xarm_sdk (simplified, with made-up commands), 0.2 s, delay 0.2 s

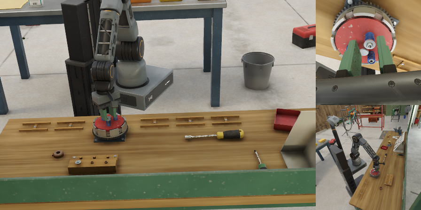R 163 -354 909, 0 -1 -100, -45 -89 1, 28. Base. Camera 1025 -1490 1740, -43 76 -49, 88 47 -4
arm.set_servo_cartesian([163.5, -353.9, 909.0, 179.7, -0.4, -26.7])
arm.set_gripper_position(253)
base.move(0.0, 0.0, 0.0)

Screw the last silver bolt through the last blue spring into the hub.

arm.set_servo_cartesian([165.3, -401.6, 908.8, 179.3, -0.3, 3.3])
arm.set_gripper_position(295)
